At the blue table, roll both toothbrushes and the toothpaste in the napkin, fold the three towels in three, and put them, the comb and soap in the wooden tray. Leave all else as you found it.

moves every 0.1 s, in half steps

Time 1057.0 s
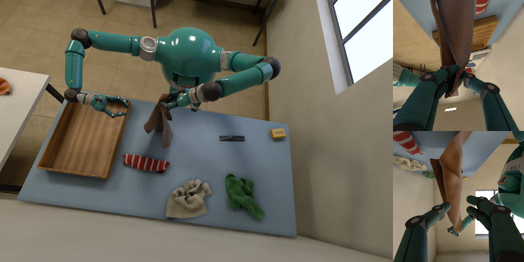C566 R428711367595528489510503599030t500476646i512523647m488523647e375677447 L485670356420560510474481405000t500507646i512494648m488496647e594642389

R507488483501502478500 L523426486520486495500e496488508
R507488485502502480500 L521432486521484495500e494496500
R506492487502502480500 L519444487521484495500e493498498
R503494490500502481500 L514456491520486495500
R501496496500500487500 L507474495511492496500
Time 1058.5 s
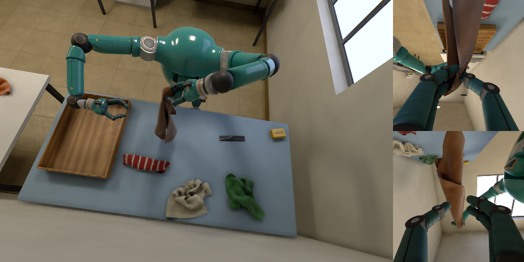C566 R430708364599509488512500599030t500476646i512523647m488523647e375679441 L490654352422562510487500401000t500507646i512494648m488496647e592640391

hold
R504498499500504500500 L499498498501488502500e512502504
R506498498500508500500 L501496496501478502500e520502508
R506496498500508500500 L501496496500474500500e516498509
R506496498500510500500 L499494496500474500500e514496510
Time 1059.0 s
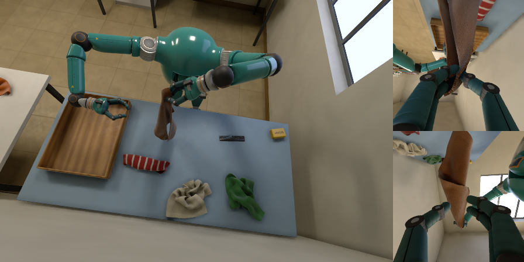C566 R431708363598509483517500599030t500476646i512523647m488523647e375679444 L490653351421561498503500400000t500507646i512494648m488496647e595640392

R508496497500510500500 L498496494500476500500e512496509
R508496497500508500500 L498496494500476500500e508496510
R509496497500508500500 L499496492500474500500e505494509
R509496495500508500500 L499494492500474500500e503494508
R509494495500510500500 L497492492498476501500e501492508
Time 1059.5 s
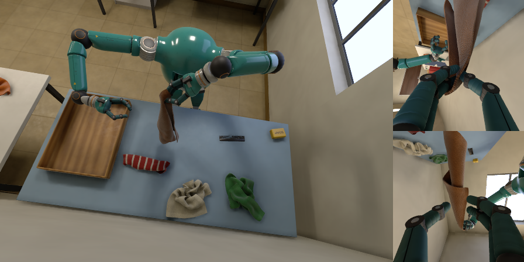C566 R433707362596509475525500597030t500476646i512523647m488523647e374678447 L490652349424561479527500404000t500507646i512494647m488496647e597638395

R509496497500510500500 L497496491500474500500e498492507
R509494497500508500500 L497494492500474500500e496490508
R509496495500508500500 L497494491500474500500e494492506
R509496495500508500500 L497496491500476500500e491492503
R509494495500510500500 L499494490500476500500e489492504
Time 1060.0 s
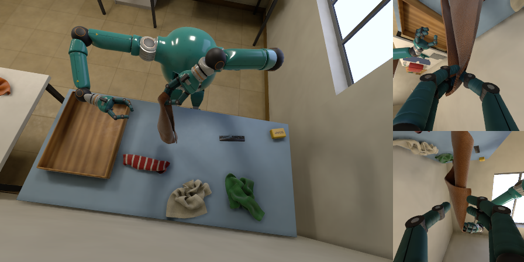C566 R436705361594509467534500594030t500476646i512523647m488523647e374677450 L489650346431561462549500413000t500507646i512494647m488496647e596636396

R511494496500510500500 L499494490500474500500e486492503
R511496496500508500500 L497496491500474500500e483492500
R511492494500508500500 L497492491498474501500e481490500
R511494494500510500500 L496494489500474500500e478492499
R509496495500510500500 L496494489500476500500e475494496
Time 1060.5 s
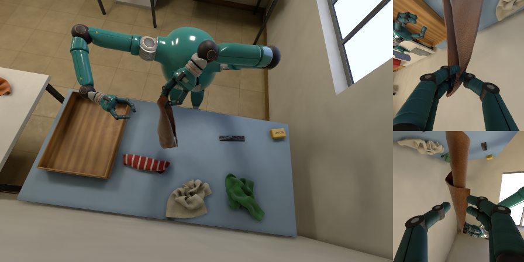C566 R439704359590509458542500591030t500476646i512523647m488523647e374677453 L488649342442561446569500427000t500507646i512495647m488496647e591634396

R509496497500508500500 L497492491500476500500e475496496
R511494496500508500500 L497494491500474500500e473496495
R511494494500508500500 L496494489500474500500e470496494
R509494495500508500500 L496492489497474499500e468496494
R509496497500510500500 L498496488499474498500e468500492
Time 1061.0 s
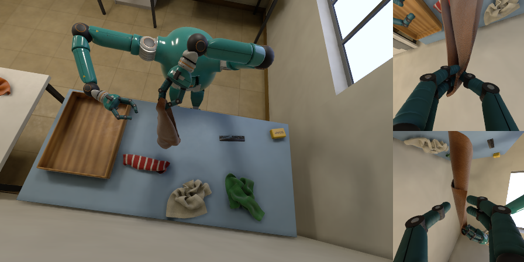C566 R441702357587509451549500587030t500476646i512523647m488523647e374676455 L488647339458561433584500446000t500507646i512495647m488496647e583633394

R509496497500510500500 L497494491500474500500e465500491
R509496495500508500500 L497494491500476500500e465500491
R509496495500508500500 L495494491500476500500e463502492
R509496495500510500500 L497496491500474500500e461504492
R509494497500510500500 L497496491498474501500e459504493
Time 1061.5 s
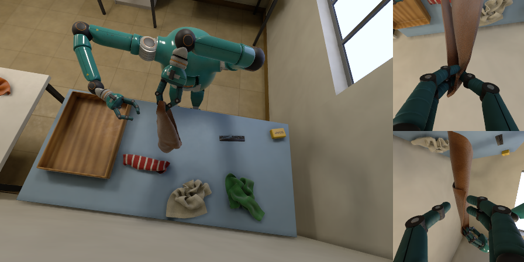C566 R444701356582509444557500582030t500476646i512523647m488523647e374676457 L488645336475562425595500468000t500507646i512495647m488496647e573634392

R508494497500508500500 L495494493498474501500e458506494
R508496497500508500500 L497494492500474500500e456506494
R507498495500508500500 L495496493500476500500e456506496
R508498497500508500500 L495496493500476500500e456502503
R506498498500510500500 L497498492500474500500
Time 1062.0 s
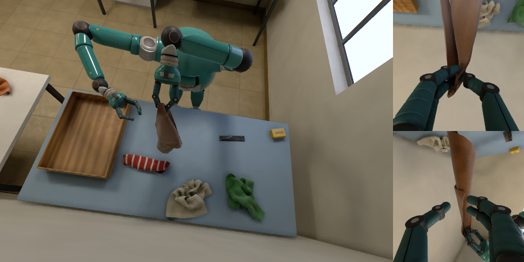C566 R446700355577509437563500578030t500476646i512523647m488523647e374676458 L487644334493562422600501491000t500507646i512495647m488496647e561635390

R504496499500510500500 L498496494498474501500
R504498499500508500500 L497496497497476499500
L497498499499486498500
L500500500500496500500
L502500499
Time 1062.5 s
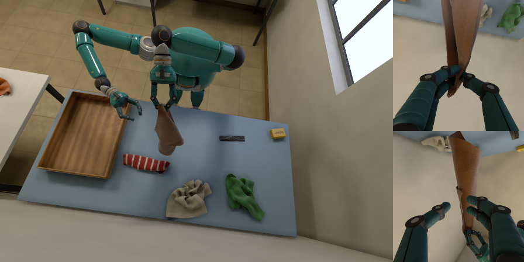C566 R446700355574509434567500575030t500476646i512523647m488523647e374676459 L487644333504561421600500505000t500506646i512495647m488496647e553634393

hold
hold
hold
hold
hold
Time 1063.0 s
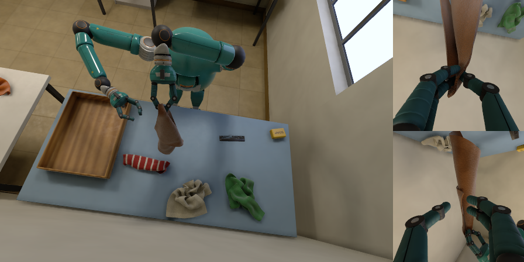C566 R446700355574509434567500575030t500476646i512523647m488523647e374676459 L487644333504561421600500505000t500506646i512495647m488496647e553634393

hold
hold
hold
hold
hold
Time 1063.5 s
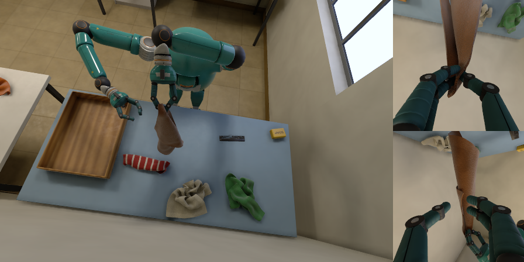C566 R446700355574509434567500575030t500476646i512523647m488523647e374676459 L487644333504561421600500505000t500506646i512495647m488496647e553634393

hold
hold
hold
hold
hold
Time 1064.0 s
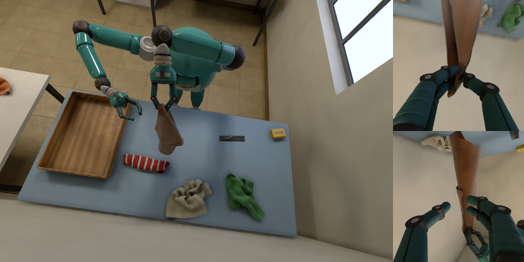C566 R446700355574509434567500575030t500476646i512523647m488523647e374676459 L487644333504561421600500505000t500506646i512495647m488496647e553634393

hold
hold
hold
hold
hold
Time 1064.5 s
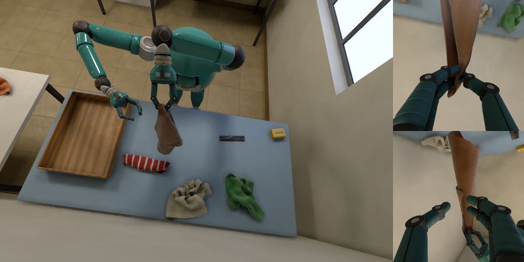C566 R446700355574509434567500575030t500476646i512523647m488523647e374676459 L487644333504561421600500505000t500506646i512495647m488496647e553634393

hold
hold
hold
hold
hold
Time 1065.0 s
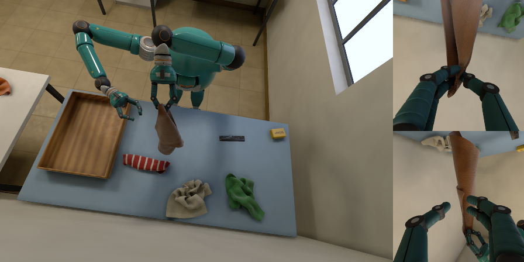C566 R446700355574509434567500575030t500476646i512523647m488523647e374676459 L487644333504561421600500505000t500506646i512495647m488496647e553634393

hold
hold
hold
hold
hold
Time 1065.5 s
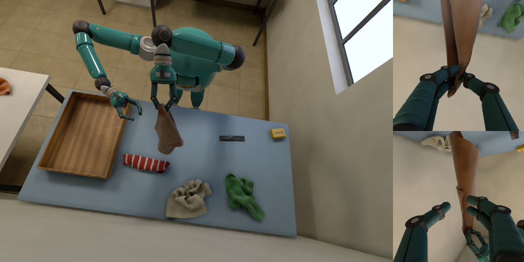C566 R446700355574509434567500575030t500476646i512523647m488523647e374676459 L487644333504561421600500505000t500506646i512495647m488496647e553634393

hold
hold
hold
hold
R519494489500506500500t500501500
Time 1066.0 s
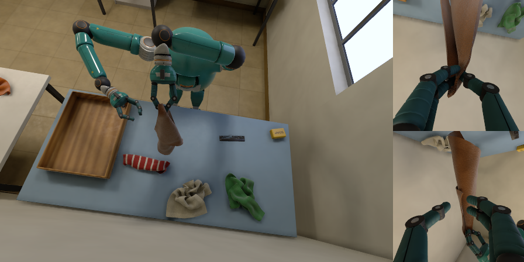C566 R447700354574509433567500574030t500476646i512523647m488523647e374676459 L487644333504561421600500505000t500506646i512495647m488496647e553634393

R535492479500512500500t500504499i500497499m500497499
R536494481501510502500t500501500i500499500m500499500
R527496486501506502500t500505499i500496499m500496499
R523496488500504500500t500499500i500499500m500499500
R523496486500506500500t500499500
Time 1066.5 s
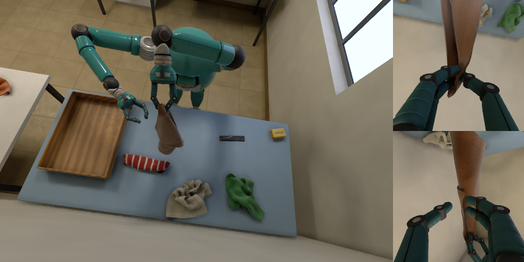C566 R455698349569509428572500569024t500479645i512520646m488520646e374675452 L487644333504561421600500505000t500506646i512495647m488496647e553634393

R523498486500506500500m500501501
R523498488500504500500
R523496488500504500500
R523494486500506500500
R523496486500506500500
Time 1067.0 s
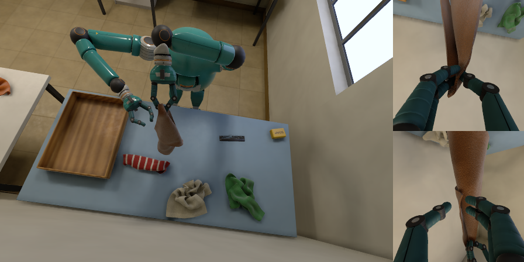C566 R462697346565509425576500566026t500478645i512520646m488521647e376674445 L487644333504561421600500505000t500506646i512495647m488496647e553634393

R524496485500506500500
R528494484500510500500e519464464
R528496484501512502500e526460459
R516498490e515476478 L500500500
R503502497
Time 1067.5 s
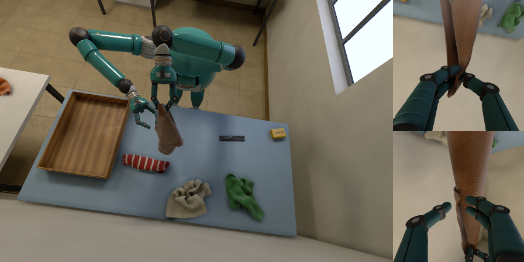C566 R468696342560510421580500560026t500478645i512520646m488521647e380667436 L487644333504561421600500505000t500506646i512495647m488496647e553634393

hold
hold
hold
hold
hold
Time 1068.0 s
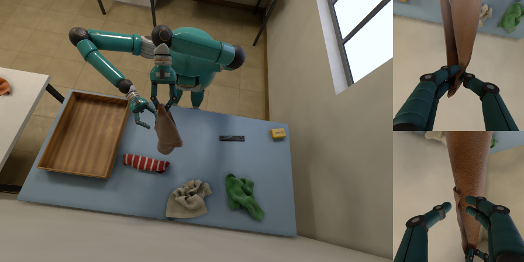C566 R468696342560509421580500560026t500478645i512520646m488521647e380667436 L487644333504561421600500505000t500506646i512495647m488496647e553634393

hold
hold
hold
hold
hold
